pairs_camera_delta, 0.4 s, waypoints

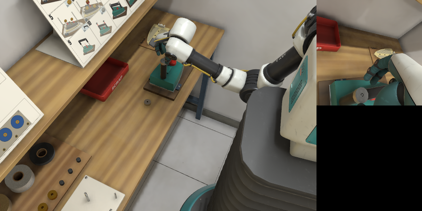R 21 -194 1215, -1 61 79, -44 -71 55, 41, tips 15 19 124, 23 75 125, 6 75 125, -10 40 66, -22 39 60. Base. Camera 1035, 1 -61 -79

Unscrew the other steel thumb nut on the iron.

position x=+2 y=+12 z=+17 rotation rx=-0.1 ry=+1.5 rz=+2.0 thumb thumb_x=+0 thumb_y=+0 thumb_z=+0 index index_x=+0 index_y=+0 index_z=+0 ring ring_x=+0 ring_y=+0 ring_z=+0 little little_x=+1 little_y=+0 little_z=-1 | base forward=+0 left=+0 turn_left=+0.0
